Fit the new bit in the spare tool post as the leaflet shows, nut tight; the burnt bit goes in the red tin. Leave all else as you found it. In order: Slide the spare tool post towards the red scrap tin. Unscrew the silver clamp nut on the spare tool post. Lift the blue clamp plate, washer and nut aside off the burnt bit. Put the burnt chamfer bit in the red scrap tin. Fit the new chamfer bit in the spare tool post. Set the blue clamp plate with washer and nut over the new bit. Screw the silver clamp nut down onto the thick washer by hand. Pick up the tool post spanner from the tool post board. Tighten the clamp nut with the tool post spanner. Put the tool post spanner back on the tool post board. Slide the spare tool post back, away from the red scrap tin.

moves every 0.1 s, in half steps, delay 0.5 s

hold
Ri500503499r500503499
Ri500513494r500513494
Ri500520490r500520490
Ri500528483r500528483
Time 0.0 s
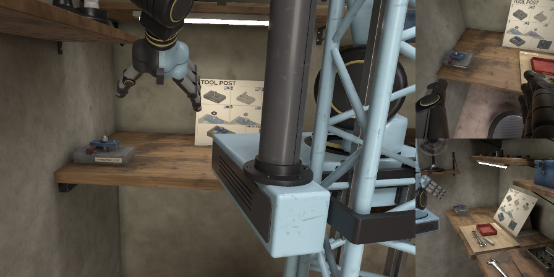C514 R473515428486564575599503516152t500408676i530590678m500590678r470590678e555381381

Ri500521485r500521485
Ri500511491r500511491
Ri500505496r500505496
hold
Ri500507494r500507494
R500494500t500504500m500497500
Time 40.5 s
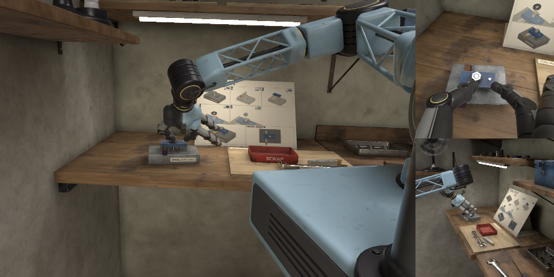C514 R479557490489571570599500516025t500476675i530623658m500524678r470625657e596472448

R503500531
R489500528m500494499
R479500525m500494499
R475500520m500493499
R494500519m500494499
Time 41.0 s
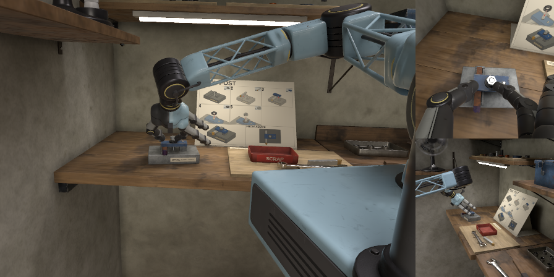C514 R471557492490571570599499515030t500475676i530623658m500528678r470625657e589474449

R529500519e532504499
R556500518m500499500e556500496
R560500507m500502500e557496493
R540500493m500503500
R513500482
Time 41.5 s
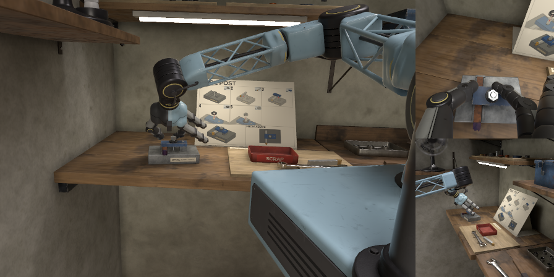C514 R468557499489571570599499516026t500474676i530623658m500524678r470625657e587475449

R493500475
R489500466
R497500465t500504499
R511498468
R522498473t500507498
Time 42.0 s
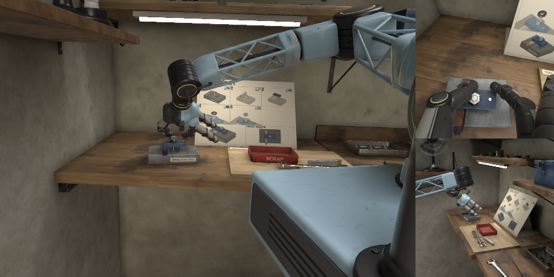C514 R478557501489571570599500516025t500473676i530623658m500522678r470625657e597474448

R529500474t500508498
R511500483t500509498e506502500
R477500489t500507498e477510507
R460502500t500501499m500505501
R473502512t500491500m500508500
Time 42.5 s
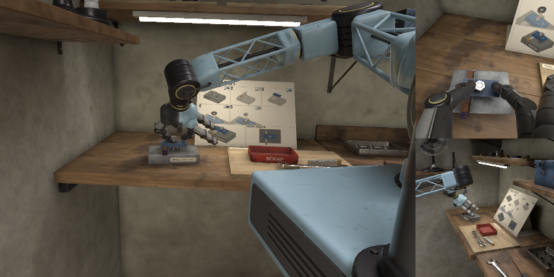C514 R477557494489571570599500516031t500469677i530623658m500524678r470625657e596473448

R494500524t500486501m500511500
R500500528t500485501m500512500
R497502520t500498500m500499500
R498504511t500499500m500500501
Rt500497500m500502500
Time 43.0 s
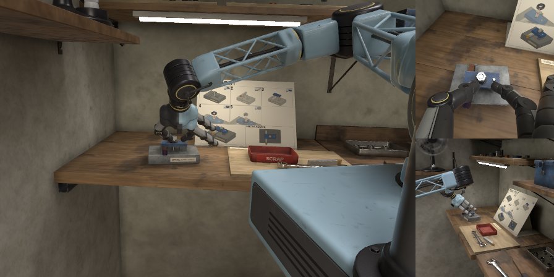C514 R476557490489571570599500516024t500477675i530623658m500524678r470625657e594473448

Rt500492500m500508500
Rt500489500m500511500
Rt500488500m500511500
Rt500488500m500511500
Rt500488500m500511500
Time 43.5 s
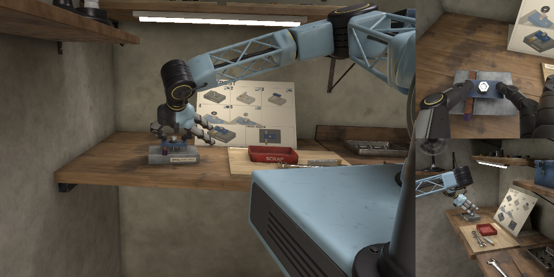C514 R475557495489571570599500516045t500465676i530623658m500533678r470625657e593474449

Rt500488500m500512500
Rt500488500m500512500
Rt500489500m500510500
hold
hold
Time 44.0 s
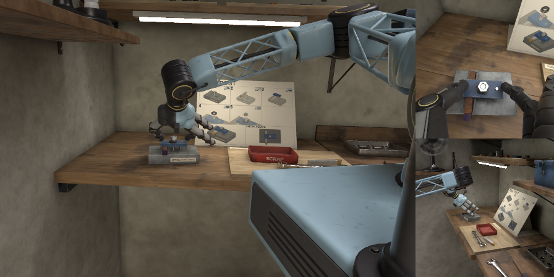C514 R475557495489571570599500516071t500452676i530623658m500546678r470625657e593474449

hold
hold
hold
hold
hold
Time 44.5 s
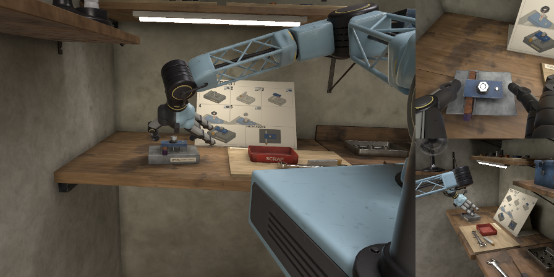C514 R475557495489571570599500516103t500436676i530623658m500562678r470625657e593474449

R497508499
R497518497
R497522499
R500518500
R500510500
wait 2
Rt500504500m500499500
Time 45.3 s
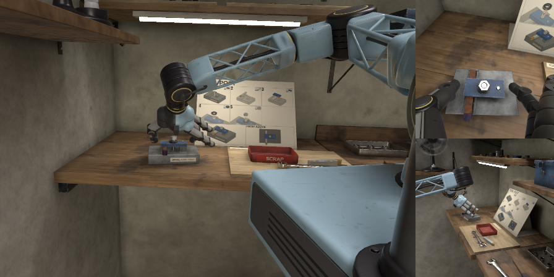C514 R474560495489571570599500516105t500435676i530623658m500563678r470625657e592475449

Rt500508500m500496500
Rt500511500m500492500
Rt500510500m500490500
Rm500489500
Rt500493500m500489500
R502500499t500502500i500499500m500488499r500497503
Rt500514499i500496503m500474496r500493506
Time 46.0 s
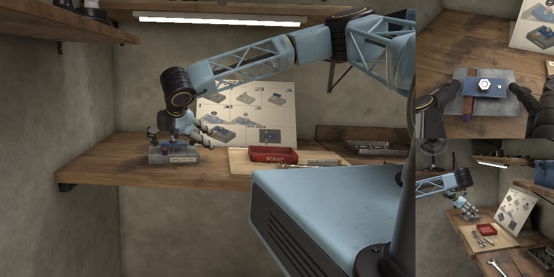C514 R474562495489571570599500516101t500438676i530623658m500562678r470625657e592476449

Rt500525498i500493506m500466493r500493506
Ri500494505r500492506
Rt500529496i500495504m500461491r500492506
Ri500495503r500492506
Ri500495503r500492505
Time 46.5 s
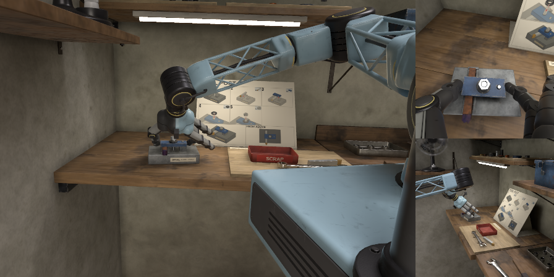C514 R475562495489571570599500516087t500441676i530622659m500551678r470624657e592476449

Rt500527496i500497502r500492505
R500492500i500494504r500492505
R500488500r500492505
R500486500i500497502
R499488498e502500499
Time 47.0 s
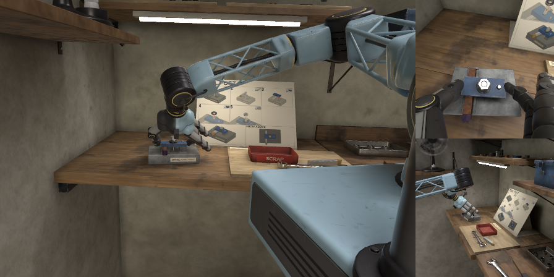C514 R475562495489571570599500516083t500444676i530611668m500551678r470612667e592476449

hold
R500494500
hold
hold
hold
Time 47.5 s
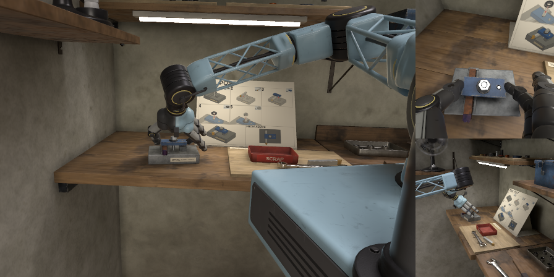C514 R475560495489571570599500516083t500444676i530604673m500551678r470601674e592475449

R499492498
R499484498
R501476497
R502470499
R503470503500502500500
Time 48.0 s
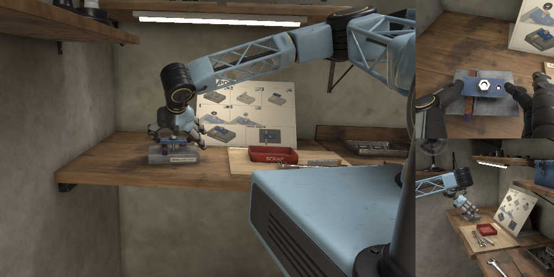C514 R474559495489571570599500516083t500444676i530605672m500551678r470599675e592475449

R505470507500508500500
R513480517497518499500
R522492524497530499500e478506504
R527498533498536501500
R527500533500536500500
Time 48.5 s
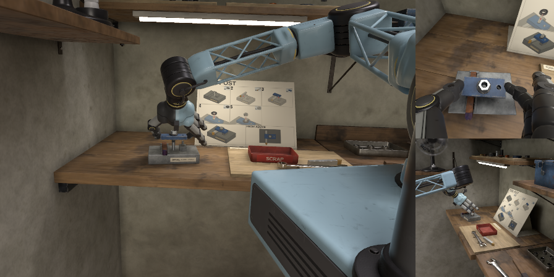C514 R475555495489571570599500516083t500444676i530605672m500551678r470599675e593472448

R527498533502536499500
R526500531501536497500
R525504531502534499500
R520510525504528499500
R512526515504518499500
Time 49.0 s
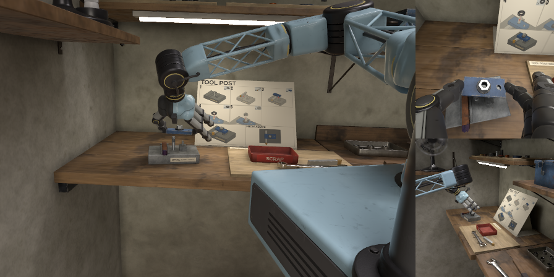C514 R480552501504572569600500494083t500444676i530605672m500551678r470599675e589472448

R505542507502508499500e486532507
R503550501
R502548499
R501534497500500500500
R499520498t500520498m500469495
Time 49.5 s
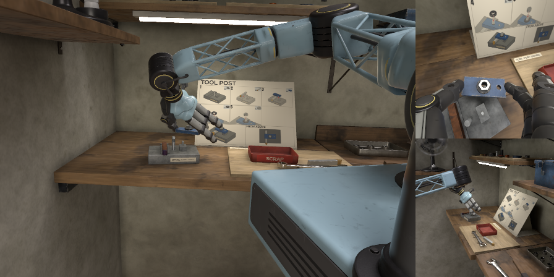C514 R486553509524571566594500466083t500444676i530605672m500551678r470599675e581474449

R500506500t500507500m500489500
R500500500t500499500m500500501
Rm500500499
Rt500499500m500500499
Rt500499500
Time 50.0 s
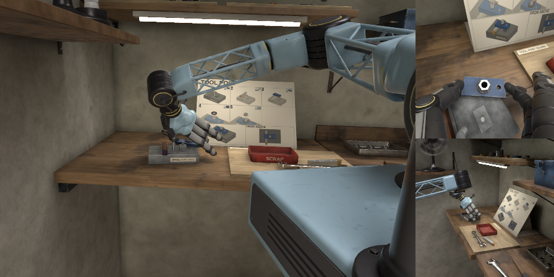C514 R487565509526571566593500464083t500444676i530605672m500551678r470599675e579481451

Rt500497500m500502500
Rt500493500i500507496m500507500r500508495
Rt500490500i500510493m500512500r500514491
Rt500494500i500514489m500508500r500519487
Ri500513490r500515489
Ri500510492r500511491
Ri500506495r500507494
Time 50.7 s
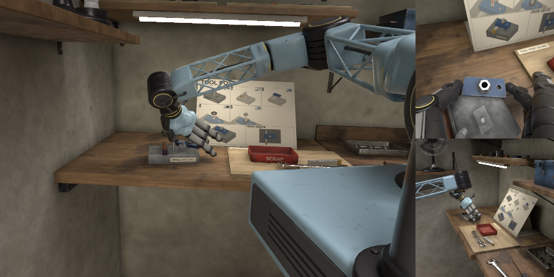C514 R487565509526571566593500464090t500441676i530605672m500555678r470600675e578481451

hold
Ri500501499
Ri500502498r500501499
hold
hold
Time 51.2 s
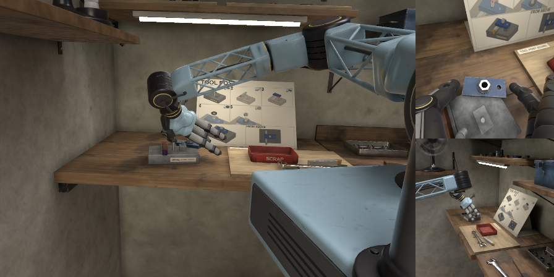C514 R487565509526571566593500464106t500435676i530623659m500564678r470621660e578481451

R500478500i500503497
R500456500t500502500i500502498m500498500
R498442494500498500500t500505500m500495500e511470494
R493448488500494500500t500508500m500491500e511474494
R482466475497484499500t500511500i500503497m500490500
R469484458497474499500m500489500
R461496448497468499500t500506500m500489500
R461500446498466501500t500505500m500488500
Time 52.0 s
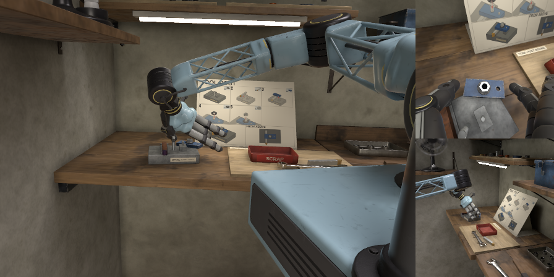C514 R487561509526571566593500464105t500435676i530622659m500564678r470624657e579479450

R461500446500466500500t500506500m500488500e515494499
R463502446500466500500t500508500m500488500e513498500
R461504446500466500500t500510500m500488500e510496498
R465504451502468499500t500512500m500488500e510496498
R474514471502478499500t500512500m500488500
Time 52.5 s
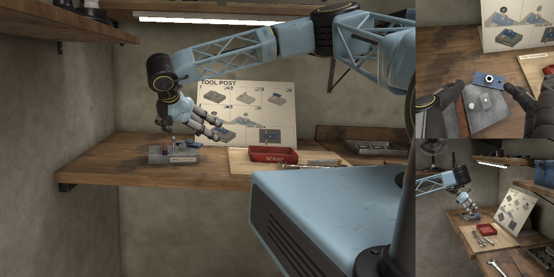C514 R481554501515572568598499480080t500446676i530621660m500549678r470624657e582473449

R484524491500488500500t500512500m500495500
R494520500t500512500m500496500
R498506501t500504500
Rt500505498i500502498m500488497r500498502
Rt500502500i500504496m500499500r500501500
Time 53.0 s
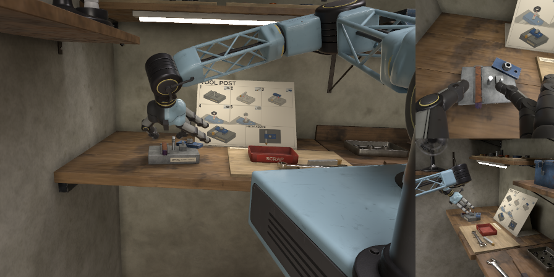C514 R470554487494571570599497510052t500456676i530621660m500531678r470624657e584471448

Rt500505500
Rm500504501
Rt500501500m500501500
Rt500505498i500503498m500491497r500499501
Rt500501500i500505496m500501500r500501498
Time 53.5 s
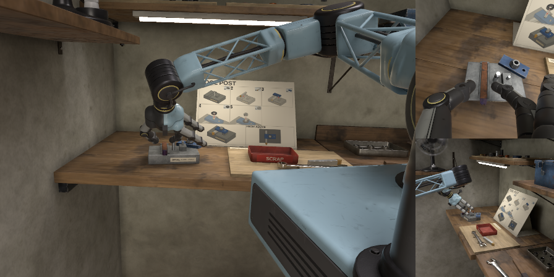C514 R468557486491571570599497516030t500469676i530620661m500522678r470624657e584473449

Rt500503500i500504497m500497500r500501499
Rt500500501i500502498m500505502r500503497
Ri500501499m500503501r500505496
R501502502
R500508506r500502498
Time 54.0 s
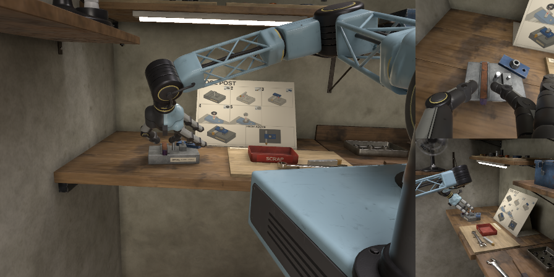C514 R468557486491571570599497516024t500474675i530621661m500521677r470623659e584473449

R499516509
R500522511500498500500
R500522511
R501512508
R499504503
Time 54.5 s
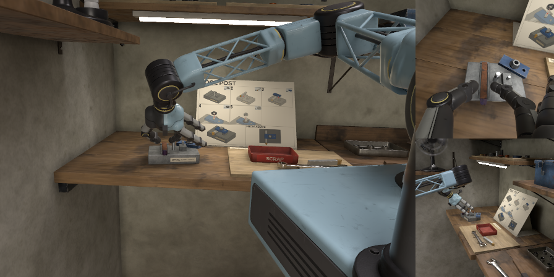C514 R468557486491571570599497516024t500475676i530625657m500522678r470624657e584473449

hold
hold
hold
R500504500
R500510500
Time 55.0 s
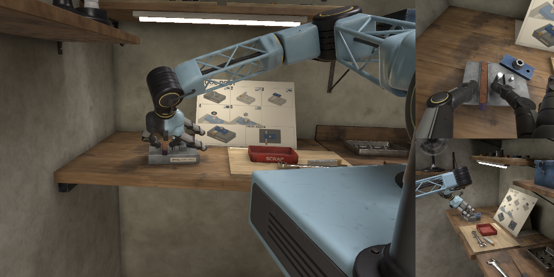C514 R468562489490571570599497516025t500475676i530625657m500523678r470624657e584476450

R500512500
R502512499
R502510499
R500500500
hold
hold
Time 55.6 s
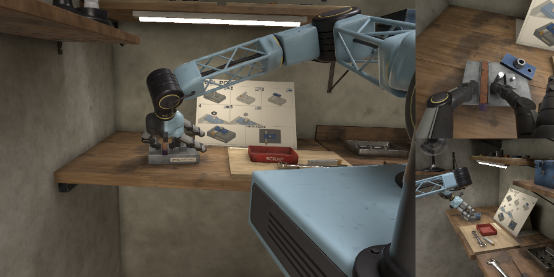C514 R468563489490571570599497517025t500475676i530625657m500523678r470624657e583476450

R502500499
hold
hold
Rm500499500
Rt500504500m500496500
Rt500505500m500495500
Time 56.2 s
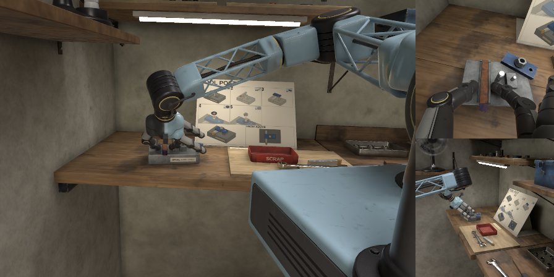C514 R468564489490571570599498517025t500475676i530625657m500523678r470624657e583477450

Rt500505500m500495500
Rt500505500m500495500
Rt500506500m500495500
Rt500501500m500494500
Rm500494499
Rt500506498i500499501m500493497r500499501
Rt500513495i500495504m500485493r500494505
Rt500519492i500493506m500477488r500493506
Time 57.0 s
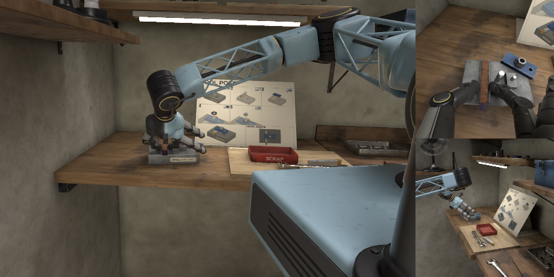C514 R468564489490571570599498517016t500478676i530625657m500518678r470624657e583477450

Ri500493506m500475488r500492506
Ri500492506r500492506
Ri500492506r500492506
Ri500492506
Ri500492505r500492506
R500500500501500502500i500493505
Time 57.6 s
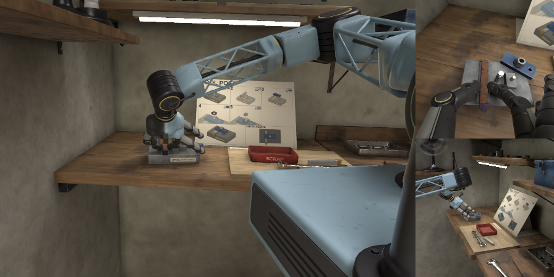C514 R468564489490571570599497516010t500481676i530620661m500515678r470619662e583476450

hold
Rt500517493i500496502m500475487
Rt500518493i500502499m500473487
R498496501i500502498
R497484499i500499500m500473486
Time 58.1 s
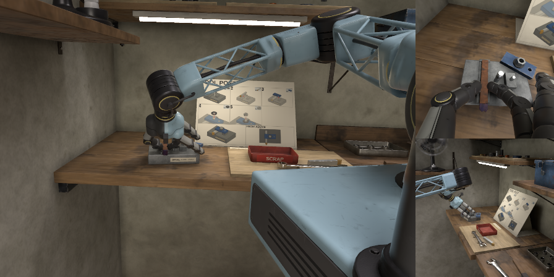C514 R468564489491571570599497516010t500481675i530608670m500515678r470617663e583476450

R499472498i500498501r500492506
R503466480i500495503r500492505
R508468459i500495502r500492505
R510472434e504478494
R513476420i500497501r500494503e502482495
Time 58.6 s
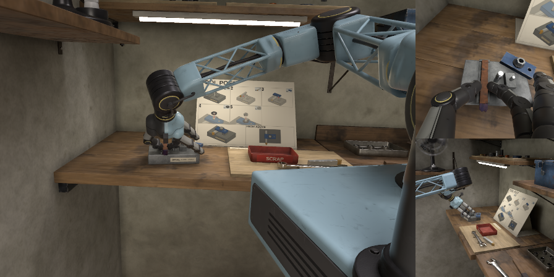C514 R468564489491571570599497516010t500482676i530606671m500515678r470616664e583476450

R525482429500504500500i500496502e500484494
R539486449499512498500i500496502r500496502e504484494
R557492481497522499500r500496502
R576496508496530500500
R588500525495536498500e533496496
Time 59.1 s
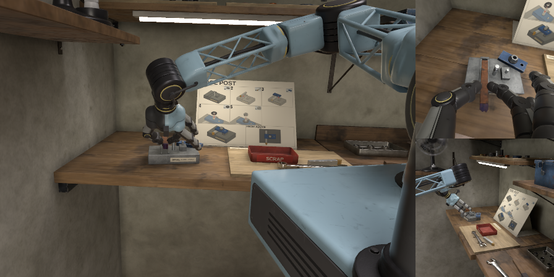C514 R469556479490571570599498517010t500482676i530599674m500515678r470604672e585471448

R590500530497538497500r500498501e531500497
R589502533499540498500e531502497
R591500532501540497500e531500497
R593500531501540497500e533502496
R591502532499538498500e532502494
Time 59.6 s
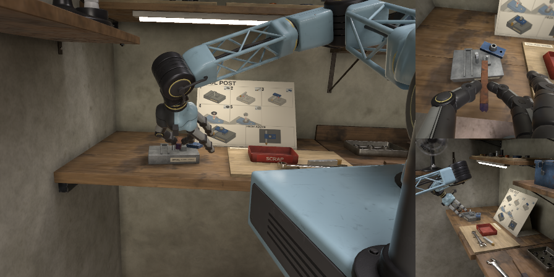C514 R484554472501572569600498500010t500482676i530595676m500515678r470598675e589467447

R592502534499538498500e531488491
R592500534499538498500e519460482
R591500532499540498500
R588500531499540498500
R592500534499538498500e518472485
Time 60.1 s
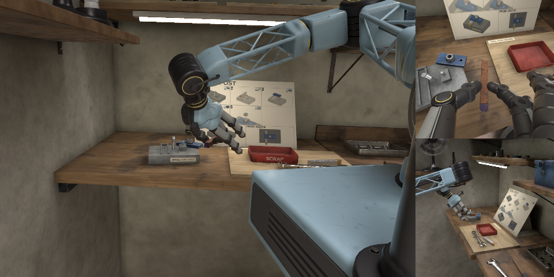C514 R508554480525572564594497466010t500482676i530595676m500515678r470596676e598467446

R592500534501538497500e513462482
R588496531500538496500e517480487
R588500531500536496500e516492492
R574502528500530496500e502476489
R551498517503522497500e492472490
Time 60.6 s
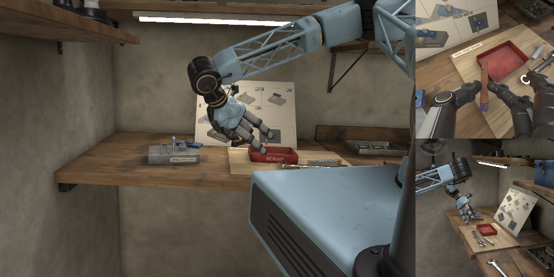C514 R532555488546573551577496436010t500482676i530595676m500515678r470596676e606462443

R524498508501512497500e494486496
Re497496499
hold
R499498498
R500498500
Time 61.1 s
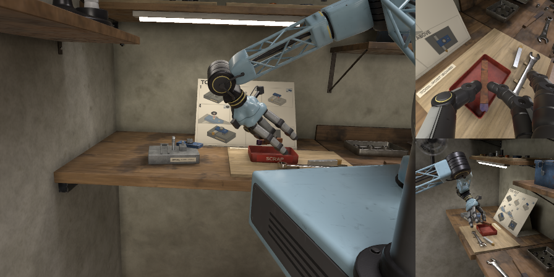C514 R554556496561571535554495416010t500482676i530595676m500515678r470596676e610456439

R497500503498510501500
R491504505493524505500
R488508507491532505500e472522517
R488508509489536506500e460508513
R488510509491532505500e459506511
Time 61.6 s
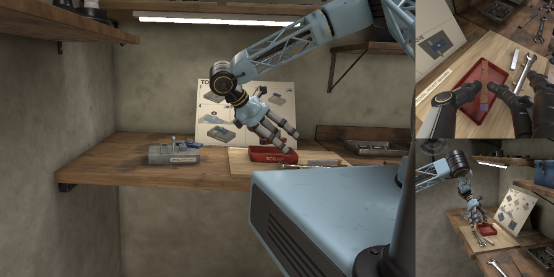C514 R556556497563570533551495414010t500482676i530595676m500515678r470596676e609454439

R490516508493526505500e465508509
R497530503496518501500e469506507
R498538501e473508508
R497536499e486512507
R500528500t500515494m500475488r500499500e496514506
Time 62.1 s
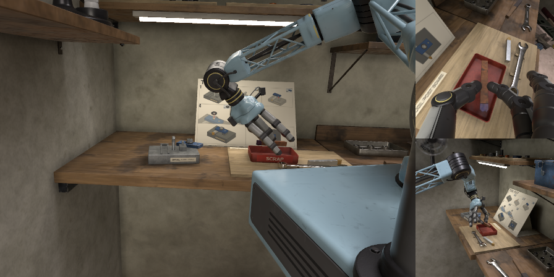C514 R554557498565575513530490405010t500482676i530595676m500515678r470596676e604457441

R500514500t500507497m500488495e499506503
R500504500t500499500m500499500r500501500
Rm500501500r500501500
hold
Rt500499500i500502499m500501500r500501499
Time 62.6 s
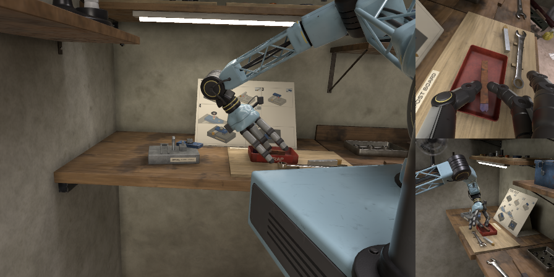C514 R553566498565576504519488403010t500482676i530595676m500515678r470596676e596460444

Rt500495500i500515492m500506500r500514492
Rt500493500i500517491m500508500r500517490
Rt500495500i500516490r500516490
Ri500514490r500514489
Ri500512491r500512491
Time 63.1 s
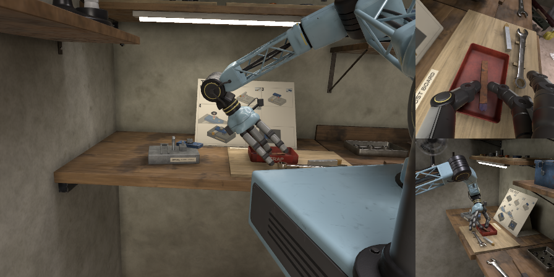C514 R553567498565576504520488403012t500480676i530595676m500516678r470596676e596461444

Ri500509492r500509493
Ri500505496
Ri500503497r500501499
Ri500505496
hold
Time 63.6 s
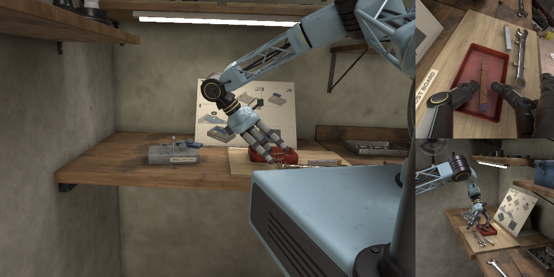C514 R553567498565576504520488403026t500474676i530617663m500523678r470617663e596461444

R500478500i500502498r500502498
R500450500
R502434499496498501500
R506438498493494505500
R513456500486484507500t500497500m500503500
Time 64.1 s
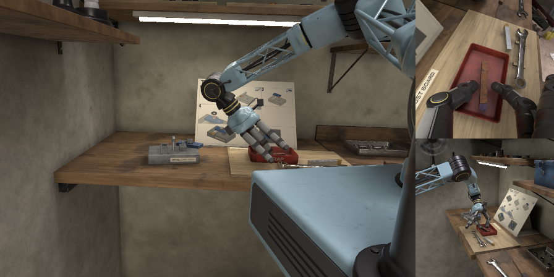C514 R553567498565576504520488403026t500474676i530623658m500524678r470623659e596461444

R524476495477474513500
R530490495472464517500
R535498496469460520500e577502482
R532500494469456520500e578506481
R532502494471454519500e578508479
